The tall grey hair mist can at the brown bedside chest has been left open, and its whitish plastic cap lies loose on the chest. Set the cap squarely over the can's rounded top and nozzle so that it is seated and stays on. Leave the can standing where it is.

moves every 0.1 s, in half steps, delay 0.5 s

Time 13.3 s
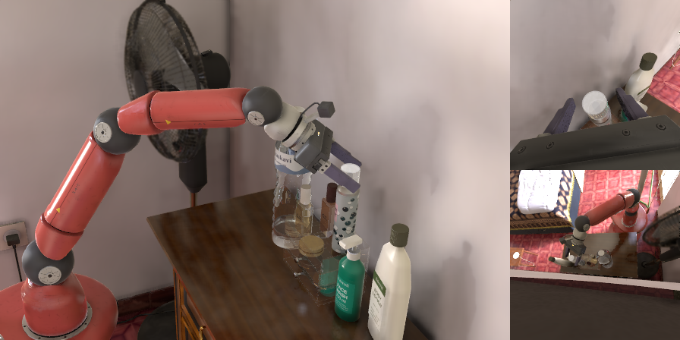C530 R558672536581558488485500401075e434667572

R428468511
R445476508
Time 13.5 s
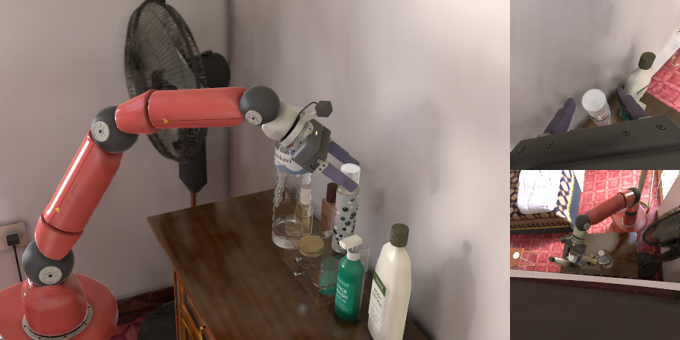C530 R556671536581558488485500401075e433666572

R463484504
R483492503
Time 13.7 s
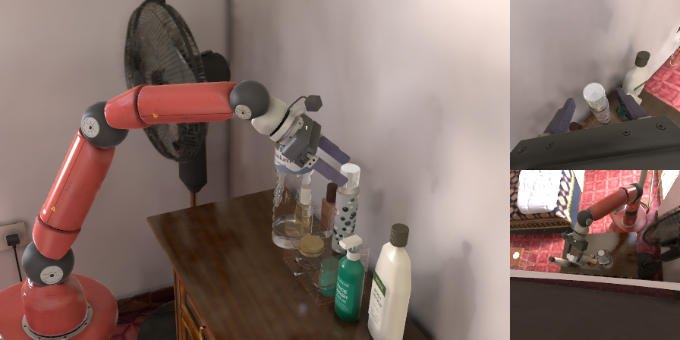C530 R553669536581557488485500401075e428664573

hold
hold
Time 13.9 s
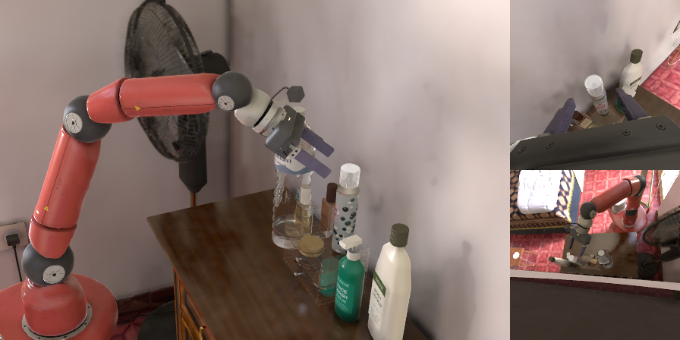C530 R543664538581557488485500401075e419660572

hold
hold
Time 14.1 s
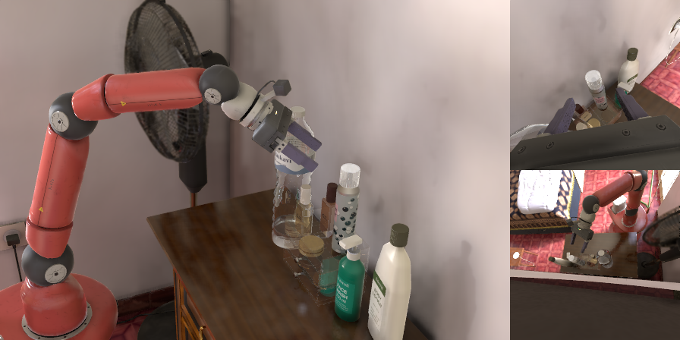C530 R537662539581557488485500401075e413658571

hold
hold
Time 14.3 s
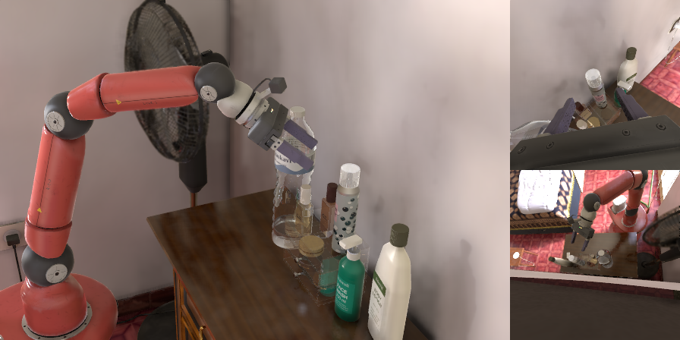C530 R536661539581557488485500401075e410658570

R499498501
hold
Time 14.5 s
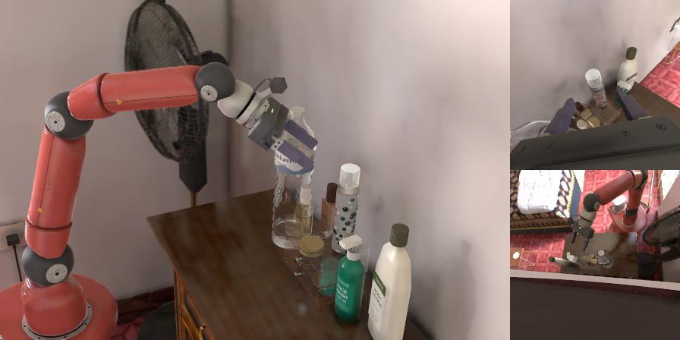C530 R536661539581558488485500401075e411658570

hold
hold
R497500500
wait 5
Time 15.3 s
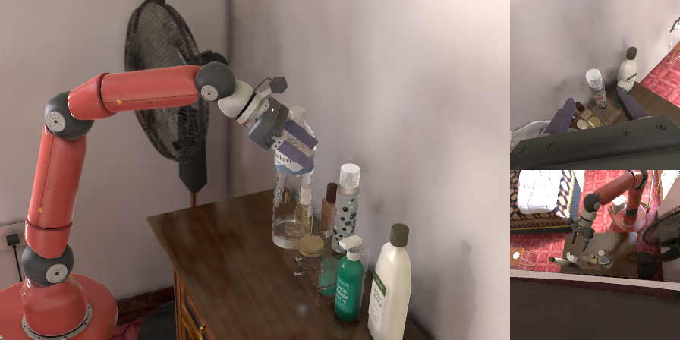C530 R536661539581558488485500401075e411658570

hold
hold
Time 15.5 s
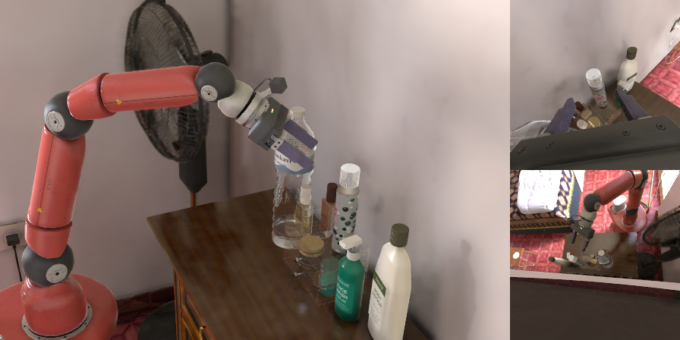C530 R536662539581558488485500401075e410658570

hold
hold
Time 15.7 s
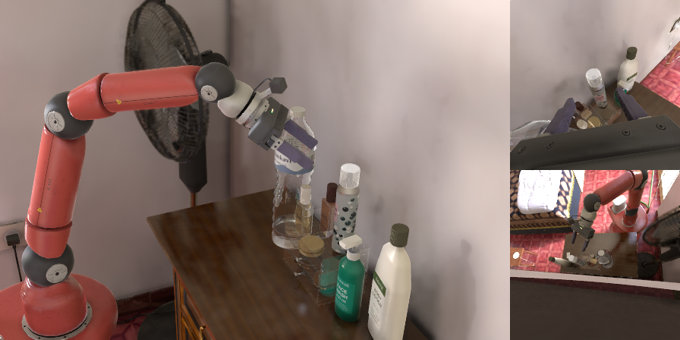C530 R536662539581558488485500401075e410658570

hold
hold
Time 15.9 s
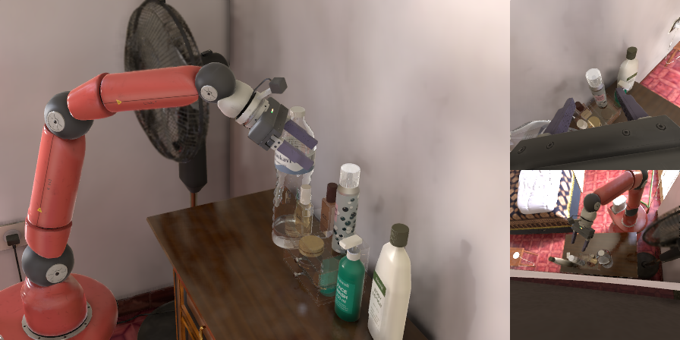C530 R536662539581558488485500401075e410658570

hold
hold
